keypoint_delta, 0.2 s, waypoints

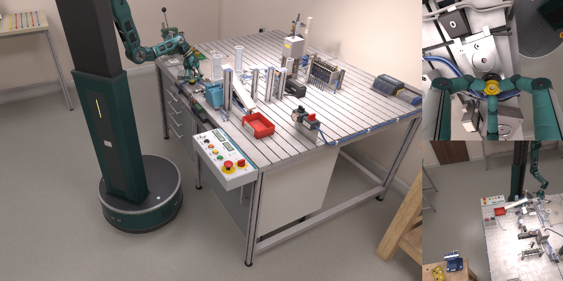R -119 856 1692, 0 100 0, -96 0 30, 26, tips 0 -22 136, 18 10 136, -18 10 136. Base. Camera 887, 0 61 79, 100 1 0

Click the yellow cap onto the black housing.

R500504500486500504514500496t500518488i477487481m523487481 B500500500
